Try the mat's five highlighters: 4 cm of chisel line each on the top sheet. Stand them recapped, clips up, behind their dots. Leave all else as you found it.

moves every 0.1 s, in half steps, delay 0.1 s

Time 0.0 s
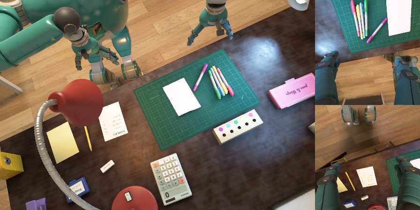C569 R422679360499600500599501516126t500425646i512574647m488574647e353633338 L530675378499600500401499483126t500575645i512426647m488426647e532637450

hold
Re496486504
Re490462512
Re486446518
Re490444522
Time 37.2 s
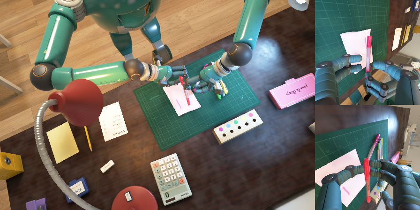C569 R504707354573567513565426515007t500487629i512510631m488511631e388656336 L514699339437577486425436484022t500520629i512481631m488481631e569650419

R504494490504502498500 L566488544504524470500
R510486466514508494500 L550504536504544472500
R522470434530516488500 L530506520502564478500
R532460410542524484500 L518510510498578484500
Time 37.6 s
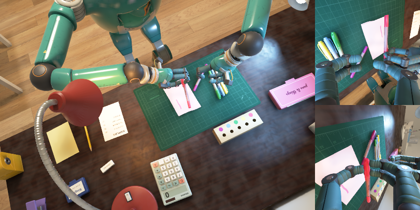C569 R506704349576563515563423505007t500487629i512510631m488511631e388657336 L527697348453588501412453502022t500520629i512481631m488481631e570643422

R542454400550528482500 L512512508496582486500
R552452402554530480500e534546500 L512510510496582486500e466498458
R558452408554530478500e550538500 L512508510494582488500e472494468
R564456420554530478500 L512510510490582490500e482496482
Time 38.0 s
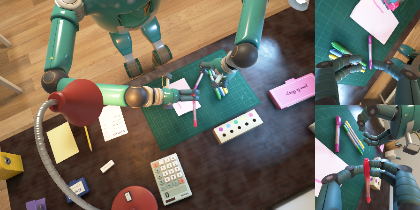C569 R516694328587545519549421463007t500487629i512510631m488511631e392666336 L531699351470593522425463555022t500520629i512481631m488481631e563644412

R570458430554532478500 L512512510488582492500e490496490
R578460440554532478500 L514510512488582492500
R584464450556532478500 L514510514488582494500
R592466462556532478500 L514510514486582498500
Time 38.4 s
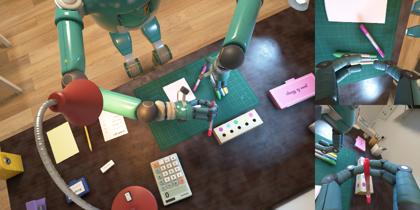C569 R532685313596524513525439425007t500487629i512510631m488511631e407673337 L534702354492596525470473592022t500520629i512481631m488481631e560643410

R598466474554532478500 L514510514486582500500e518492522
R606468485554532478500 L514510514486582502500
R610470495554532480500 L516508514486580504500
R604478503548528482500 L516510514488582506500
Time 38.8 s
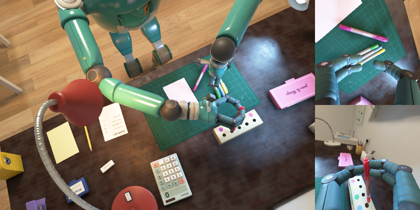C569 R554677307600506496498475403007t500487629i512510631m488511631e427676344 L537704356505599515530484594022t500520629i512481631m488481631e564643415

R582488506536522486500 L516510514490582508500
R554502506524516490500t500508495i500494497m500493496 L516510514490580510500
R526508504510508496500 L516510514492578512500e526504540
R508508502 L514508512494570510500
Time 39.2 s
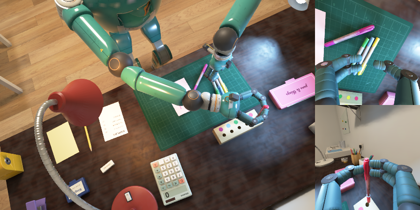C569 R570676308599500483483500401007t500487629i512511631m488511631e447675355 L541706359504600504580494560022t500520629i512481631m488481631e570645423

R502502500500502500500 L510506508496552508500
L506504504498530504500
L502502502498512502500
hold
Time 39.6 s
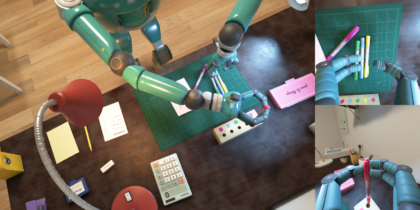C569 R570676308598500482482500402007t500487629i512511631m488511631e448675356 L543708361500600500595500531022t500520629i512481631m488481631e574646428

hold
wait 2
R500504500
R500508502
R502510502
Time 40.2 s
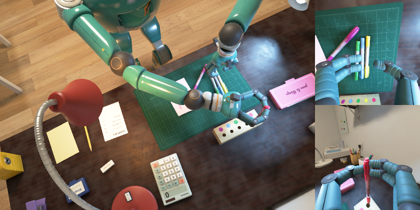C569 R570677308598500482482500402007t500487629i512511631m488511631e448675356 L543708361500600500595500530022t500520629i512481631m488481631e574646429

R502510502
R502512502
R502512502
R502512502500500502500
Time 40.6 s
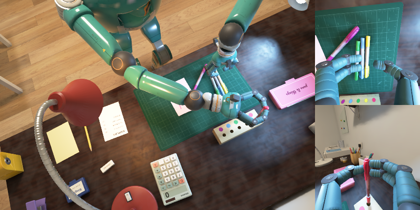C569 R570679308598500482482500402007t500487629i512511631m488511631e449677357 L543708361500600500595500531022t500520629i512481631m488481631e574646429

R500512500
R500512500
R500512500
R500512500
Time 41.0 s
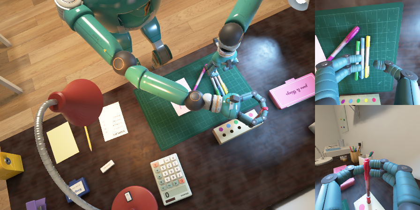C569 R571682308598501482482500402007t500487629i512511631m488511631e450678358 L543708361500600500595500531022t500520629i512481631m488481631e574646429

R500512500
R500510500
R500510500
R500512500
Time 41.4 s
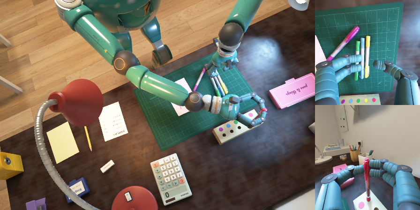C569 R571684308598501482482500402007t500487629i512511631m488511631e450679359 L543708361500600500595500531022t500520629i512481631m488481631e574646429

R500512500
R500512500
R500512500
R500512500
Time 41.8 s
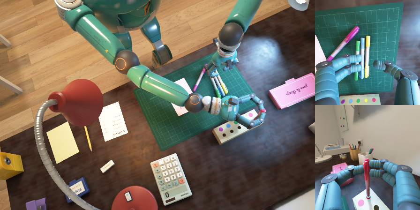C569 R571687308598501482482500402007t500487629i512511631m488511631e451680361 L543708361500600500595500531022t500520629i512481631m488481631e574646429

R500512500
R500512500
R500512500
R500510500
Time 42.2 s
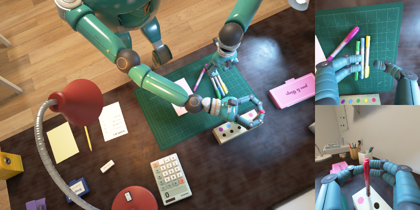C569 R571690308598501482482500402007t500487629i512511631m488511631e452680362 L543708361500600500595500531022t500520629i512481631m488481631e574646429

hold
hold
hold
Rt500504498i500497499m500496498 L504508494500500508500
Rt500500501i500499500m500499500 L508516486496500516500
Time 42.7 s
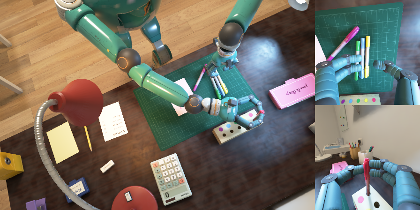C569 R571690308598501482482500402007t500487629i512511631m488511631e453680363 L543708361500600500595500531022t500520629i512481631m488481631e574646429

Rt500498500i500501500m500501500 L514528480492500522500
Rt500497500i500503500m500503500 L516534478492500528500
Rt500497499i500504499m500504499 L512532482494500524500
R496500498t500493499i500509499m500509499 L508526488494500514500
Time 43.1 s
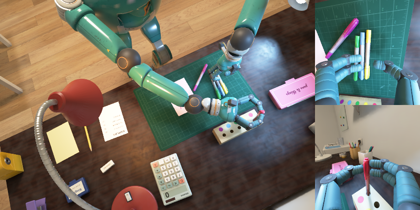C569 R571690308598501482482500402011t500484630i512512631m488512631e453680363 L545713357484599495594517530022t500520629i512481631m488481631e576651431

R486496500t500491501i500511500m500511500 L504518496
R474498504t500493501m500509500 L502512500
R464498506t500496500i500505500m500505500 L502508500502500496500
R464500508 L504504502504500490500
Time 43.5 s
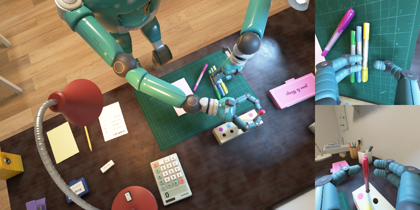C569 R568690308598501481481500402029t500476630i512522631m488522631e447684358 L546717355478597493593523530022t500520629i512481631m488481631e576654432

R474500506 L510504504504500486500
R486500504 L516506506504500484500e496486494
L522504506506500484500
L524502506506500486500
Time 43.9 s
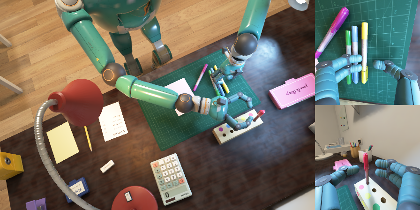C569 R562690310598501481481500402033t500474629i512524631m488524631e437687352 L548718356487599495594514530022t500520629i512481630m488481630e576652430

L524502508504500486500
L522500510502500486500
L512500514502500490500
L502500518502500494500
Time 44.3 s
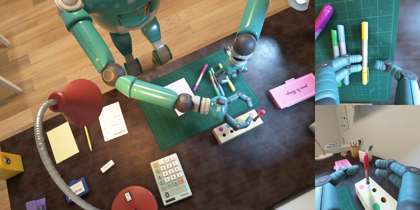C569 R562690310598501482482500402033t500474629i512524631m488524631e437687352 L554719358497600499595503530022t500520629i512481630m488481630e575651430

L494502524
L488502524
L488502516
L494502508
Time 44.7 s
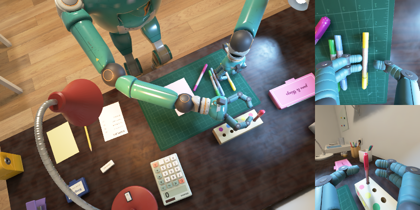C569 R562690310598501482482500402033t500474629i512524631m488524631e437687352 L553719363500600499595500530022t500520629i512481630m488481630e577650433

L498502504
hold
hold
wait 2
R486502508490494502500 Lt500495500i500505500m500505500
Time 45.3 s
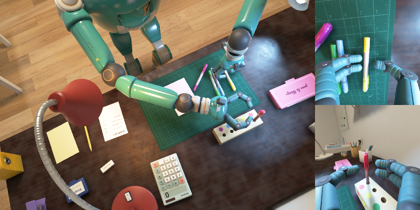C569 R562690310598501482482500402033t500474629i512524631m488524631e437687352 L552719364500600500595500530022t500520629i512481630m488481630e577650434

R470504518480488506500
R450508528468480512500 Li500505500m500505500
R436508540456474516500 Lt500497500i500505500m500505500
R426510548448470518500 Lt500497500i500505500m500505500
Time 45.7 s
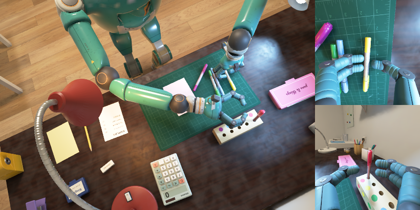C569 R556691314599504490490485402033t500474629i512524631m488524631e428688348 L552719364500600500595500530014t500516629i512485630m488485630e577650434

R422510552446468520500 Li500505500m500505500
R422510550446468520500 Lt500499500i500505500m500505500
R424510550448468520500 Lt500498499i500502499m500502499
R424510552448468520500 L500498500t500491494i500507495m500507495
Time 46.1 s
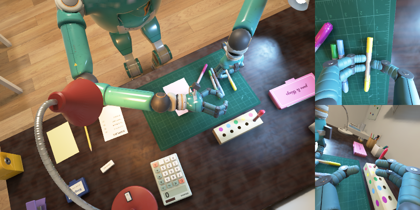C569 R539694325598517508516448416033t500474629i512524631m488524631e410683340 L552719364500600500595501530008t500514630i512490631m488490631e577650434

R424508552446466520500 L500494500t500485489i500511492m500511492
R424508552446466520500 L500484500t500484489i500512492m500513492
R424508552446468520500e444446492 L500474500500498498500t500484490i500513492m500514492
R426508552448468520500e450440494 L494466496502488496500
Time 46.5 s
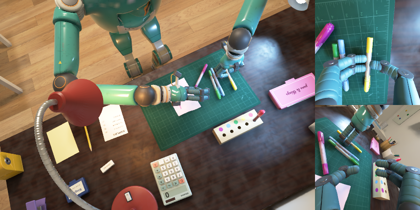C569 R522697336591537520542425449033t500474629i512524631m488524631e395674337 L552717364500600500595501530004t500512628i512491629m488491630e577650434

R426508552448468520500 L486464492504476494500e488482482
R426510552448468520500 L476472486506456490500e480480466
R432508548452472518500 L466480480508438488500e470484448
R448506538464478514500 L460488476510428486500
